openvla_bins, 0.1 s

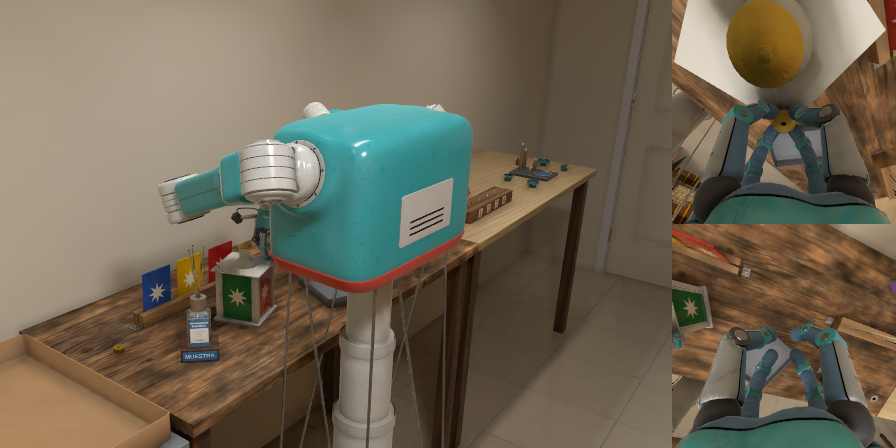R -108 -99 1950, -29 83 48, 85 -1 52, 24, tips 0 -19 123, 19 0 123, 0 19 123, -19 0 123. L -164 76 1791, -2 94 34, -91 -16 37, 20, tips 0 16 122, 17 0 122, 0 -17 122, -16 0 122. Base. Camera 829, 3 -94 -33

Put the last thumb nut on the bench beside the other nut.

128 128 128 128 128 128 50 128 128 128 128 128 128 128 128 128 128 128 128 128 128 128 129 88 114 9 128 128 128 128 128 128 128 128 128 128 128 128 128 128 128
